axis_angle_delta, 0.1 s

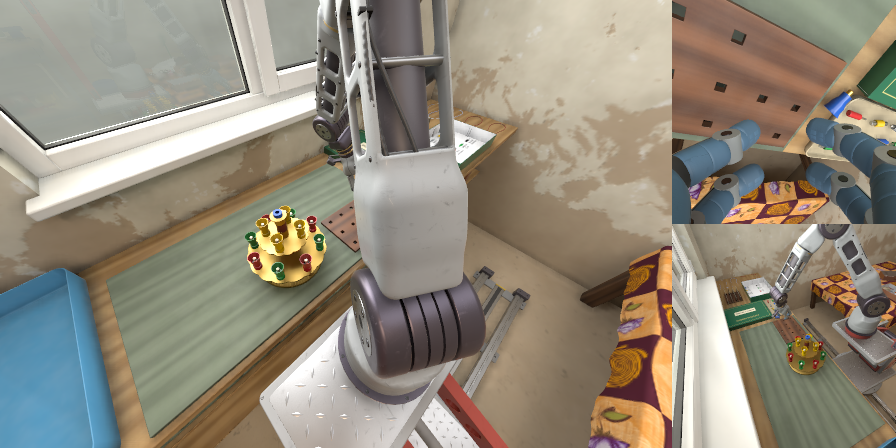R 623 -347 133, -27 -40 -88, 49 -84 23, 32, tips 18 -24 147, 18 24 147, -18 24 147, -18 -24 147. Base. Head -43 49. Camera 260 137 617, 48 -45 -76, -68 -73 0

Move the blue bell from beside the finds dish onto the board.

position: -0.3 -3.7 -1.9; rotation: -0.15 0.10 -0.98 19.8; gripper: 3.2; thumb: 0.0 -0.1 0.1; index: 0.0 0.1 0.0; middle: 0.0 -0.1 0.0; ring: 0.0 0.0 0.0
base: 0.0 0.0 0.0
